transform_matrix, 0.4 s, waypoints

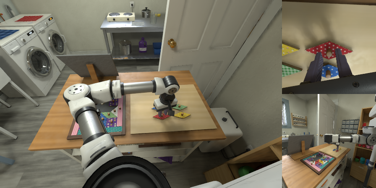R 566 -245 865, 1 0 -100, -5 100 0, 26. Base. Camera 246 -22 1434, 65 -19 -74, -28 -96 0
matrix: -0.999 -0.048 0.006 0.566 -0.048 0.999 0.003 -0.245 -0.007 0.003 -1.000 0.865; gripper: 0.026
base: 0.000 0.000 0.000

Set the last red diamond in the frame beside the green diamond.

matrix: -0.999 -0.047 0.007 0.566 -0.047 0.999 0.003 -0.245 -0.007 0.002 -1.000 0.853
